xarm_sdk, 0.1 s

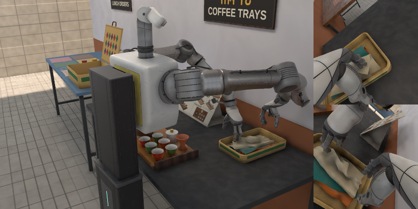R 718 -134 124, 0 -11 -99, 7 99 -11, 53, tips 13 16 134, 26 86 135, 7 86 135, -11 43 71. L 558 -4 69, 2 26 -96, 8 96 27, 94, tips 10 4 134, 26 -106 136, 7 -106 136, -11 -43 71. Base. Camera -579 -1065 828, 50 79 -36, 83 -55 -4
right.set_servo_cartesian([718.3, -133.6, 123.7, -173.7, 0.4, 176.2])
right.set_gripper_position(437)
right.move_thumb(13.0, 16.3, 134.0)
right.move_index(25.5, 85.7, 135.3)
right.move_middle(6.7, 85.8, 135.4)
right.move_ring(-10.6, 43.3, 71.3)
left.set_servo_cartesian([557.7, -3.7, 69.1, 164.6, -0.2, 175.3])
left.set_gripper_position(774)
left.move_thumb(9.6, 4.5, 134.1)
left.move_index(25.6, -106.2, 135.8)
left.move_middle(7.1, -106.0, 135.8)
left.move_ring(-10.6, -43.4, 71.4)
base.move(0.0, 0.0, 0.0)

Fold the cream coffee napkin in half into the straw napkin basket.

right.set_servo_cartesian([718.3, -133.7, 123.7, -173.8, 0.3, 176.1])
right.move_thumb(13.3, 16.3, 134.0)
right.move_index(25.3, 85.8, 135.8)
right.move_middle(6.4, 85.4, 134.7)
right.move_ring(-10.7, 43.5, 70.6)
left.set_servo_cartesian([559.5, -2.7, 61.1, 164.9, 0.0, 175.3])
left.set_gripper_position(773)
left.move_thumb(9.2, 4.3, 134.1)
left.move_index(25.5, -106.2, 135.8)
left.move_middle(7.0, -106.2, 135.8)
left.move_ring(-10.7, -43.4, 71.5)
base.move(0.1, 0.0, 0.0)
